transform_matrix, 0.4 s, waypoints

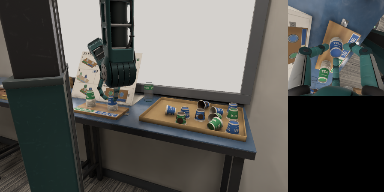R 100 308 82, 0 0 -100, -75 -66 0, 45, tips 0 -31 152, 27 16 152, -27 16 153. Base. Camera -27 -532 356, 31 90 -31, 94 -33 -1
matrix: 0.657 -0.754 -0.001 0.100 -0.754 -0.657 0.004 0.308 -0.004 -0.002 -1.000 0.082; gripper: 0.045; thumb: 0.000 -0.031 0.152; index: 0.027 0.016 0.152; middle: -0.027 0.016 0.153
base: 0.000 0.000 0.000

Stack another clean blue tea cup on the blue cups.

matrix: 0.657 -0.754 -0.001 0.109 -0.754 -0.657 0.004 0.300 -0.004 -0.002 -1.000 0.111; gripper: 0.047; index: 0.027 0.016 0.153; middle: -0.028 0.016 0.153
base: 0.001 0.000 0.000
